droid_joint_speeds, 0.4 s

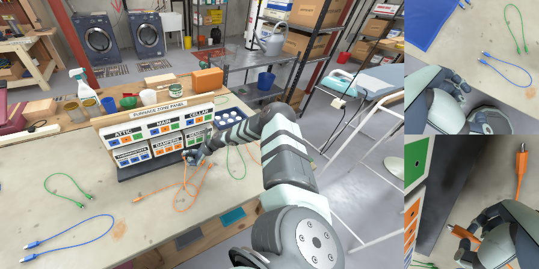R joints 108 57 14 83 -22 -32 97, 539 -326 71, 65 76 -7, -18 6 -98, 4, tips 15 26 91, 16 47 91, 5 38 54, -8 36 47. L joints 164 45 10 91 44 -58 8, 460 330 346, -21 -78 -59, -58 -39 72, 22, tips 13 -15 91, 14 -63 91, 5 -37 63, -8 -34 56. Torso joints 827. Base. Head -43 43. Camera 115 -57 685, 53 -50 -68, -68 -73 0

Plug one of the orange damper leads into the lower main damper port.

[-0.12, -0.04, 0.09, -0.14, -0.08, -0.08, -0.02, 1.00, 0.000, 0.000, 0.000, 0.000, 0.000, 0.000, 0.000, 0.000, 0.000, 0.000, 0.000, 0.000, 0.00, 0.00, 0.00, 0.00, 0.00, 0.00, 0.00, 0.73, 0.000, 0.000, 0.000, 0.000, 0.000, 0.000, 0.000, 0.000, 0.000, 0.000, 0.000, 0.000, 0.000, 0.000, 0.000, 0.000, 0.00, 0.00]
